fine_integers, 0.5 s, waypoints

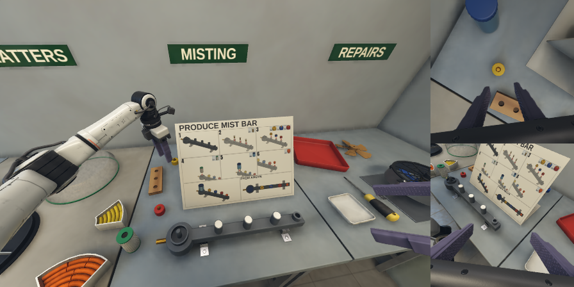R 411 -280 206, 34 65 -69, 89 -46 0, 128. L 572 372 77, 7 -4 -100, -44 -90 1, 53. Base. Head 15 36. Camera 155 23 505, 78 21 -59, 26 -96 0
41063,-28003,20614,-21865,-13306,-9439,12800,57206,37176,7660,30318,-6981,1190,5336,0,0,0,2659,6258

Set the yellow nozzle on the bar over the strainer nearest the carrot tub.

41092,-27997,20622,-21846,-13302,-9441,12800,61117,35753,6460,31244,-3493,-63,5335,-23,-7,3,2659,6259
